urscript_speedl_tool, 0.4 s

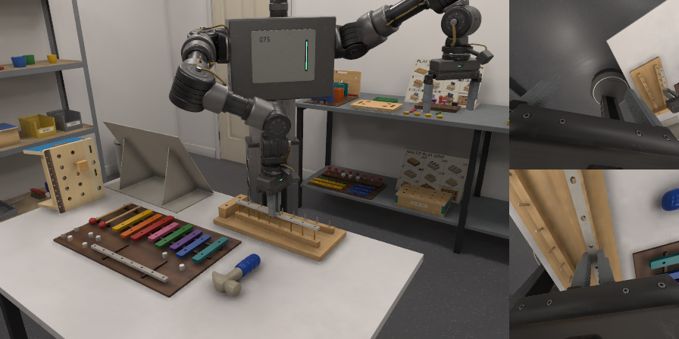R 44 555 1091, 0 100 0, -63 0 -78, 13. L 498 243 1049, 0 100 0, -99 0 -14, 110. Base. Camera 643, -1 36 93, 100 3 0

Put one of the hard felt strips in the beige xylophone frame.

speedl(in_tool([0.000, 0.000, 0.024, 0.00, 0.00, 0.00]), a=5) # right
rq_move(255) # right
speedl(in_tool([0.000, 0.000, 0.000, 0.00, 0.00, 0.00]), a=5) # left
rq_move(0) # left
set_base([0.000, 0.000, 0.000])
